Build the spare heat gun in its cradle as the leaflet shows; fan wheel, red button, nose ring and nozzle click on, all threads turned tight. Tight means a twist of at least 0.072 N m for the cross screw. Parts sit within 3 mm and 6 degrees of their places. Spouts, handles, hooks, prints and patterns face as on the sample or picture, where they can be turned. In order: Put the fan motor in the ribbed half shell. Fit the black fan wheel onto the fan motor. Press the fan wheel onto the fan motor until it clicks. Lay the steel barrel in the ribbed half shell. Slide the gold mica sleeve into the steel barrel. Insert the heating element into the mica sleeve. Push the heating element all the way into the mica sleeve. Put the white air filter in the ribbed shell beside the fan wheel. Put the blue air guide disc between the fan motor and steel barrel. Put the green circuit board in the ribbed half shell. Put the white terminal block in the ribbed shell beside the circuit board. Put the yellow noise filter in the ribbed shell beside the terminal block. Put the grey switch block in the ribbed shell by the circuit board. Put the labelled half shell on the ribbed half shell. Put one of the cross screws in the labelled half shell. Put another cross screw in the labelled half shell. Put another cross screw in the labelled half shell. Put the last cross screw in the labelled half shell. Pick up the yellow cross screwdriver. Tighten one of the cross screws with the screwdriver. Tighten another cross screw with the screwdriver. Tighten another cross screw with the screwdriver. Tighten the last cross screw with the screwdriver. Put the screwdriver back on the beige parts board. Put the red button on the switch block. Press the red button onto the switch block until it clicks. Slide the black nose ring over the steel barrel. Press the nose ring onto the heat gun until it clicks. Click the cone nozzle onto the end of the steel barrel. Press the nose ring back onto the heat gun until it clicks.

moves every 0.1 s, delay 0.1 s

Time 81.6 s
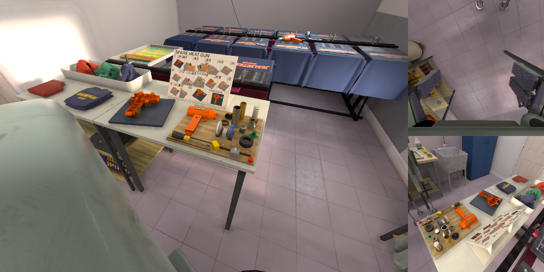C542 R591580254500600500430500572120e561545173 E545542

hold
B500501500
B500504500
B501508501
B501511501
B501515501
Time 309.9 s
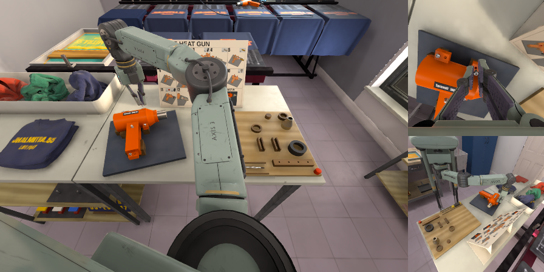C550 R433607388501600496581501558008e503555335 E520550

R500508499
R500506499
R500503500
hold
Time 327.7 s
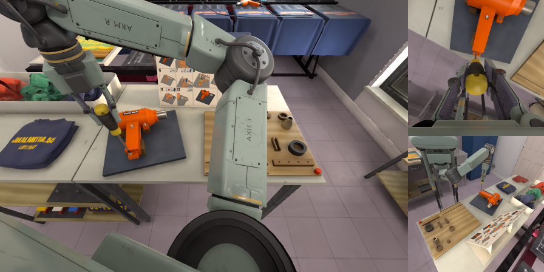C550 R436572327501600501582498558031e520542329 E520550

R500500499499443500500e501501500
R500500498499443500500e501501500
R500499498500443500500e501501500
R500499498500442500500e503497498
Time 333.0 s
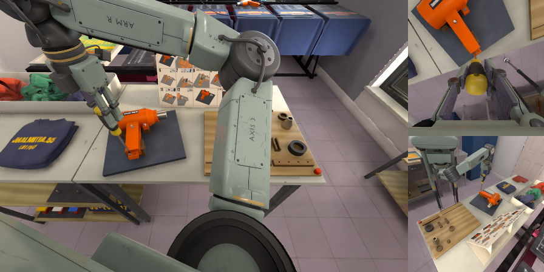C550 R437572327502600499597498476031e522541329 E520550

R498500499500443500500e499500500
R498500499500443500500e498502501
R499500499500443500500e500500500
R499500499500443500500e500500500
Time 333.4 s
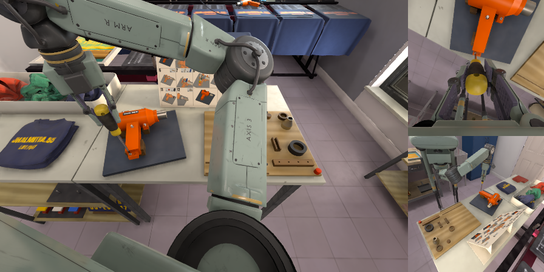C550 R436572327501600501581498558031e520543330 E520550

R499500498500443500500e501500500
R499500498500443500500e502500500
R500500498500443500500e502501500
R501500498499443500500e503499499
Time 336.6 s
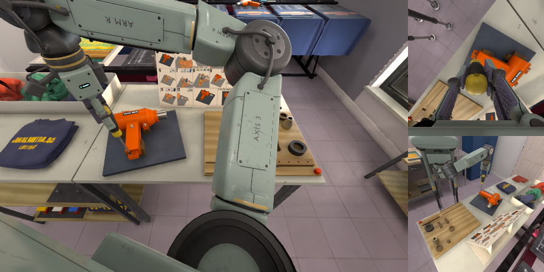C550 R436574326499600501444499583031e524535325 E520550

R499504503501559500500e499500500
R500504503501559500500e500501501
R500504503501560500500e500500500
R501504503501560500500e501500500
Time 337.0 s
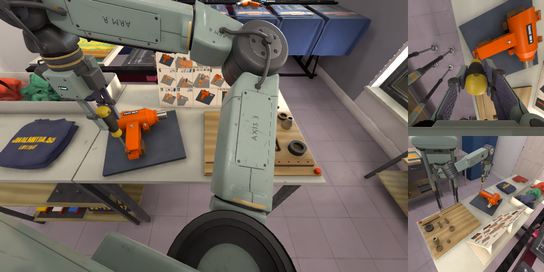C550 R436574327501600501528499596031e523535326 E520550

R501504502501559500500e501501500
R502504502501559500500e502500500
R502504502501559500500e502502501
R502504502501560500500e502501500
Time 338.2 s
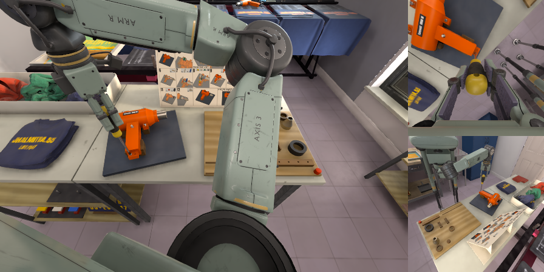C550 R438574327501600498567498426031e525535325 E520550

R499496501500474500500
R499498500500460500500e494510506
R498499500500448500500
R498500500500443500500
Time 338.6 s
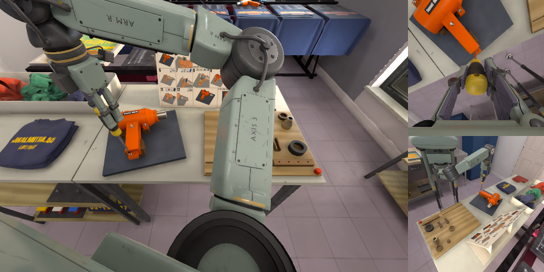C550 R437572327501600499594498465031e523538327 E520550

R498500500500443500500e495509505
R498500500500443500500e499499500
R498500499500442500500e499498500
R499500498500443500500e501498499
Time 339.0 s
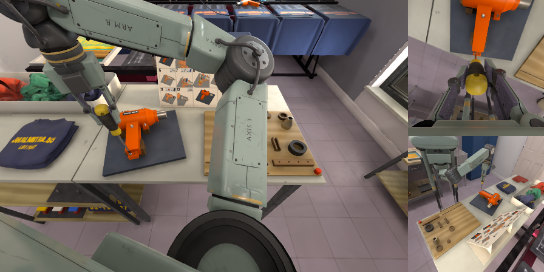C550 R436572328502600500592498540031e521542329 E520550

R499500498500442500500e500502501
R499500498500442500500e501500500
R499500498500442500500e501501500
R501500498500442500500e502502500
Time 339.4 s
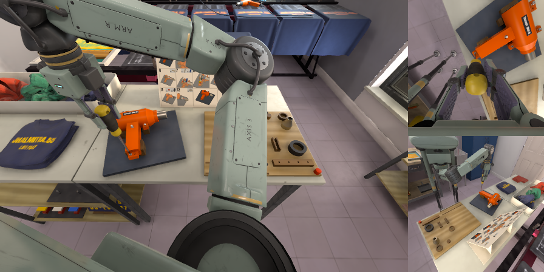C550 R436573327501600502520498598031e521543329 E520550

R501500499499443500500e503501500
R501499499499443500500e502503501
R501500498500443500500e502501500
R502500498500441500500e503499499
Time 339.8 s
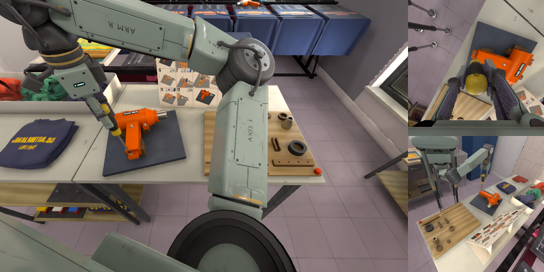C550 R436573326499600501438499578031e521543330 E520550

R502500499500443500500e502501500
R502500500500443500500e502501500
R502500501500444500500e502500500
R502499500500443500500e501500500
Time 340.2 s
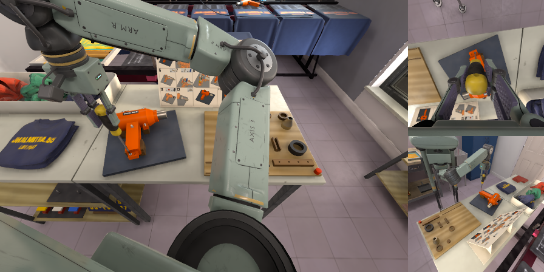C550 R437573326498600500400498504031e523544329 E520550

R502500500500444500500e501500500
R501501501500453500500e501499499
R501501501500467500500
R500502501500482500500
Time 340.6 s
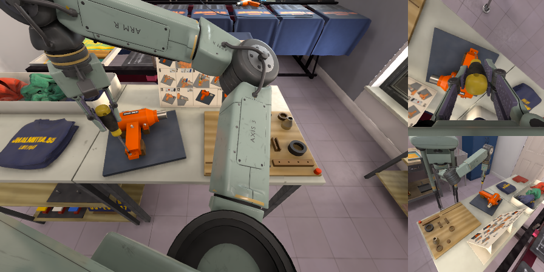C550 R438573326498600499424498435031e523544329 E520550

R500503500
R500505500
R500505500
R500505500500500500500
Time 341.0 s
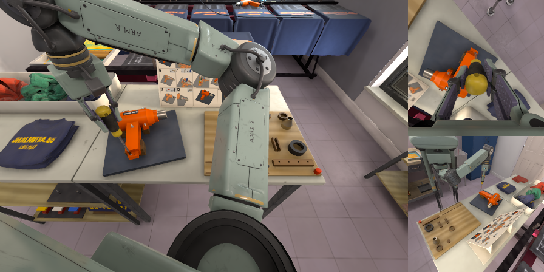C550 R438574326499600498431498428031e523545330 E520550

hold
hold
R499504501500512500500
R499504500500527500500
R499504500500541500500
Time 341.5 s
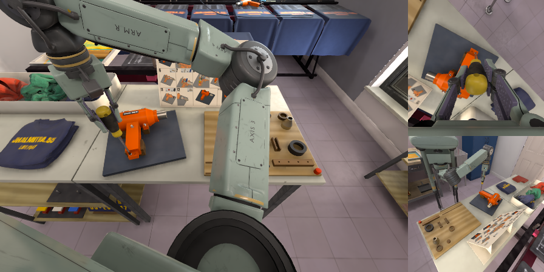C550 R438574326499600499422498437031e523545330 E520550

R498504500500552500500
R498504500500559500500e506479489
R498504500501559500500e503487493
R498504501501559500500e500498499
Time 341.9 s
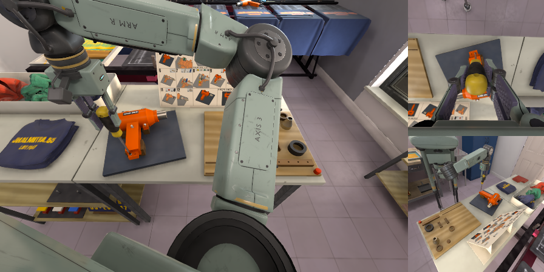C550 R437574326499600500400499499031e525537326 E520550

R498504502500558500500e498503502
R498504502500560500500e498501501
R498504502501559500500e499501501
R499504502501559500500e498504502
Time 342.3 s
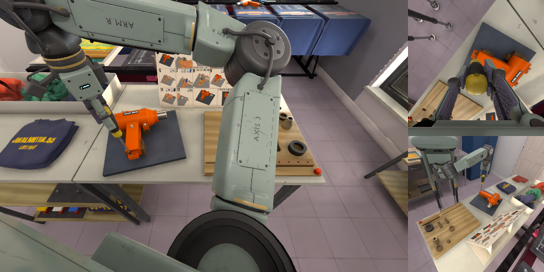C550 R436574326499600501444499583031e524536325 E520550

R499504503501559500500e500499499
R500504503501558500500e500499500
R500504503501558500500e500503502
R501504503501560500500e501499499
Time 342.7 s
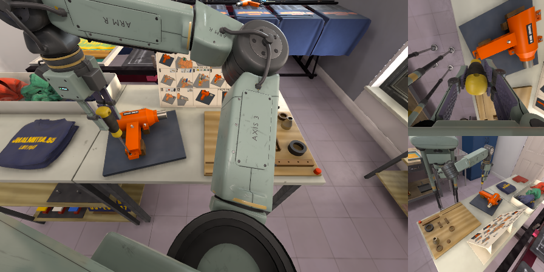C550 R436574327501600501527499596031e523535326 E520550

R501504503501560500500e502500499
R502504502501560500500e502502501
R502504502501560500500e502500500
R502504502501560500500e503501500
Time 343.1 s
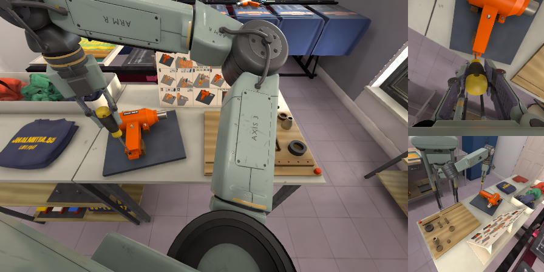C550 R436574327502600500592499540031e523535326 E520550

R502505501501559500500e503501500
R502505501500560500500e503501500
R502504501500558500500e502505502
R501504500500546499500e502503501
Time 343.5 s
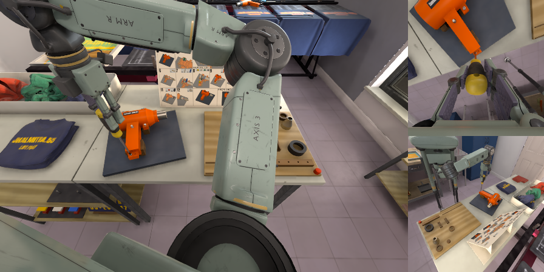C550 R437574328501600499589498455031e524535325 E520550

R501504500500534499500e503496497
R501501500501515500500
R500498501500498500500
R500496501500485500500
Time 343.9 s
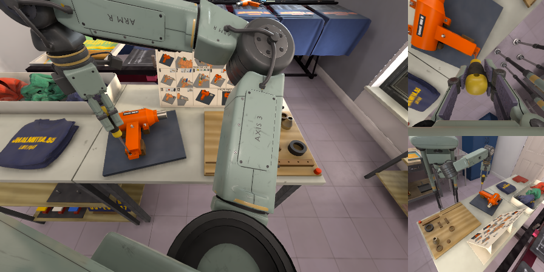C550 R438574327501600498567498426031e525534325 E520550

R499496501501474500500
R499498500501460500500
R498500500500449500500
R498500501500445500500
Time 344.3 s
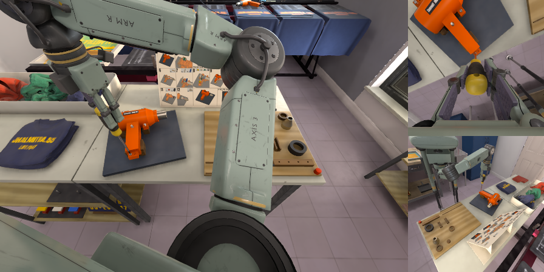C550 R437573328501600500594499466031e523538327 E520550

R498500500500444499500e494509505
R498500499500442499500e496503502
R498500499500443500500e500499500
R499500499499443500500e500502501
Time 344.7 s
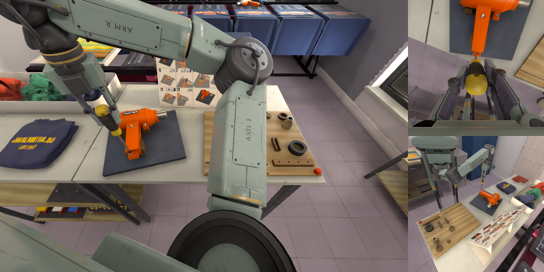C550 R436573327502600501587498549031e520543330 E520550

R499500498500443500500e501500500
R499500498500443500500e501500500
R500500498500442500500e502501500
R500500498499442500500e503498498
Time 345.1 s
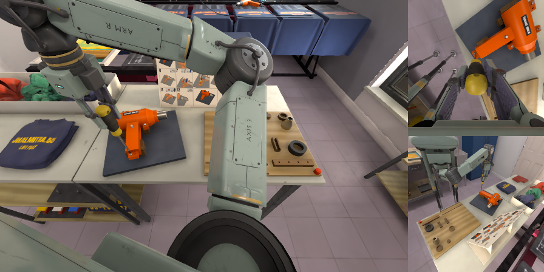C550 R436573327501600502520498598031e521543330 E520550

R500500498499442500500e503500499
R501499498500443500500e503501500
R502500499500442500500e503501500
R502500499500442500500e503501500
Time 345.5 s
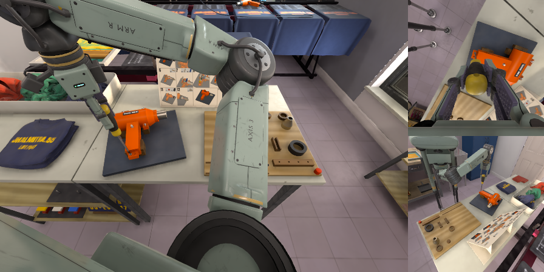C550 R436573326499600501439498579031e522543329 E520550

R502500499500442500500e503501500
R502500500500441500500e502501500
R502500500500443500500e501503501
R502500500500442500500e502498499
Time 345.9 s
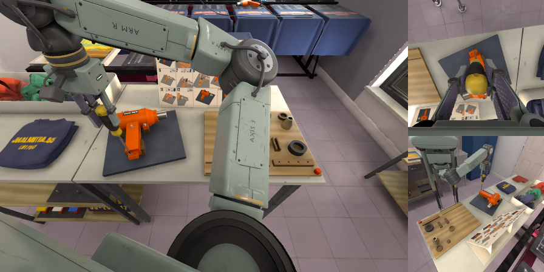C550 R437573326498600500400498504031e523544329 E520550

R501500501500444499500e500502501
R501500501500454499500e500498499
R501501501500467500500e501498499
R501502500500482500500
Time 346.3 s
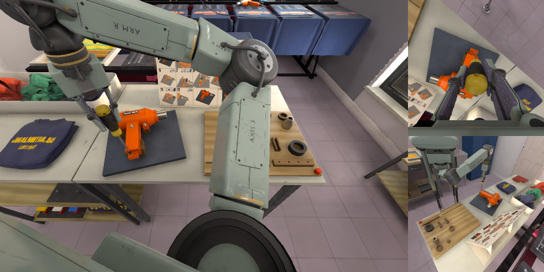C550 R438573326499600499424499435031e523544329 E520550

R500503500
R500504500500499500500
R500505500
hold
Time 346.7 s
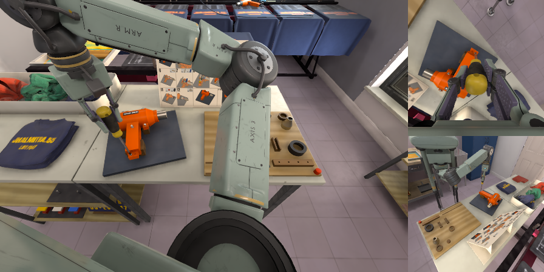C550 R438574326499600498431498428031e523545330 E520550

hold
R499505501500513500500
R499505500500527500500
R499505500500542500500
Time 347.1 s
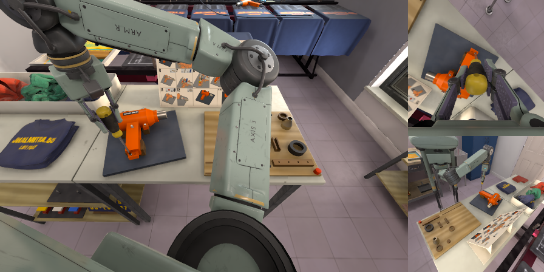C550 R438574326499600499422498437031e524544330 E520550

R498505500500553500500
R498505500500558500500e505484491
R498505500501560500500e502492495
R498505501501559500500e500497498
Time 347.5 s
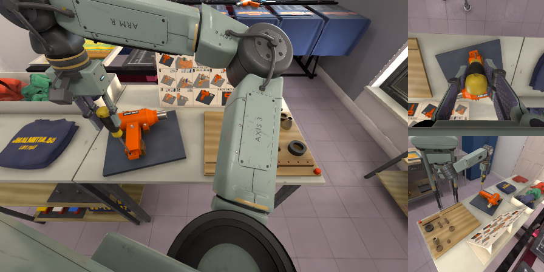C550 R437574326498600500400498509031e526536326 E520550

R498505502500560500500e498503502
R498505503500559500500e498503502
R499505503501560500500e499500500
R499505503501560500500e499503502
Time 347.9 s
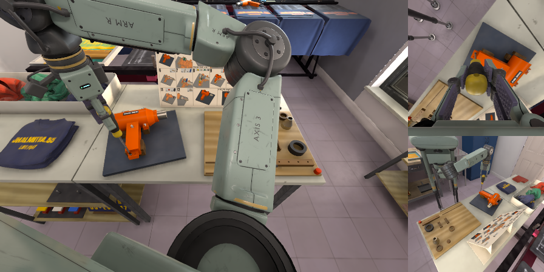C550 R436574326499600501435499576031e524536325 E520550

R499505503501560500500e498504503
R500505503501560500500e499498499
R500505503501559500500e500500500
R501505503501559500500e500502501
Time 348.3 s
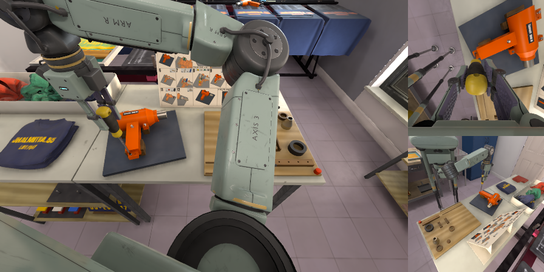C550 R436574327501600501528499596031e523535326 E520550

R501505503501559500500e501500500
R502505502501560500500e502501500
R502505502501560500500e503497498
R502505502501559500500e502500499
